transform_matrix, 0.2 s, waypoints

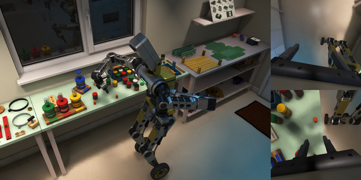R 319 -313 135, -38 -9 -92, -22 98 -1, 48. L 222 413 335, 0 0 -100, 0 -100 0, 110. Base. Camera 739 1123 1307, -35 -70 -62, -90 44 1
right matrix: -0.899 -0.222 -0.377 0.319 -0.202 0.975 -0.092 -0.313 0.388 -0.007 -0.921 0.135; gripper: 0.048
left matrix: 1.000 -0.001 0.000 0.222 -0.001 -1.000 0.002 0.413 0.000 -0.002 -1.000 0.335; gripper: 0.110
base: 0.000 0.000 0.000

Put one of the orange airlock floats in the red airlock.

right matrix: -0.778 -0.489 -0.394 0.272 -0.435 0.872 -0.224 -0.309 0.453 -0.003 -0.891 0.107
left matrix: 1.000 -0.001 0.000 0.221 -0.001 -1.000 0.002 0.413 0.000 -0.002 -1.000 0.335
